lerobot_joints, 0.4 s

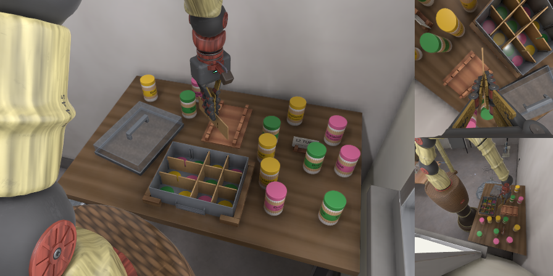R joints -21 37 30 83 0 30 -48, 599 223 118, 1 0 -100, -94 34 -1, 2. Torso joints 350. Base. Camera 46 -237 766, 52 45 -72, 63 -78 -4
{"j1.pos": -21.4, "j2.pos": 36.6, "j3.pos": 29.5, "j4.pos": 83.0, "j5.pos": -0.1, "j6.pos": 30.1, "j7.pos": -48.4, "grip.pos": 2, "t1.pos": 349.7, "forward.pos": 0.0, "left.pos": 0.0, "turn_left.pos": 0.0}

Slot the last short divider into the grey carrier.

{"j1.pos": -22.9, "j2.pos": 30.0, "j3.pos": 33.4, "j4.pos": 91.6, "j5.pos": -0.4, "j6.pos": 24.5, "j7.pos": -28.5, "grip.pos": 0, "t1.pos": 349.8, "forward.pos": 0.2, "left.pos": 0.1, "turn_left.pos": 0.0}
